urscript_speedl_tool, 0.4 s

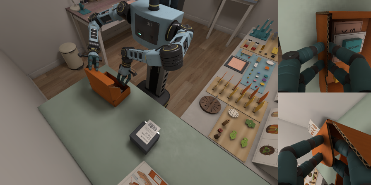R -270 553 564, 18 8 -98, -38 92 0, 0, tips 19 -8 127, 19 5 131, -19 4 130, -19 -9 130. L -109 691 584, -22 94 -26, -60 -34 -72, 0, tips 19 7 131, 19 -7 130, -19 -7 131, -19 7 131. Base. Camera 752, 0 81 59, 100 0 0

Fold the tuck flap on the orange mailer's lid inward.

speedl(in_tool([0.001, 0.001, 0.002, 0.04, 0.01, -0.04]), a=5) # right
rq_move(255) # right
set_thumb([0.000, 0.000, 0.000]) # right
set_index([0.000, -0.003, 0.000]) # right
set_middle([0.000, 0.000, 0.000]) # right
set_ring([0.000, 0.000, 0.000]) # right
speedl(in_tool([0.000, 0.000, 0.000, 0.00, 0.00, 0.00]), a=5) # left
rq_move(255) # left
set_thumb([0.000, 0.000, 0.000]) # left
set_index([0.000, 0.000, 0.000]) # left
set_middle([0.000, 0.000, 0.000]) # left
set_ring([0.000, 0.000, 0.000]) # left
set_base([0.000, 0.000, 0.000])
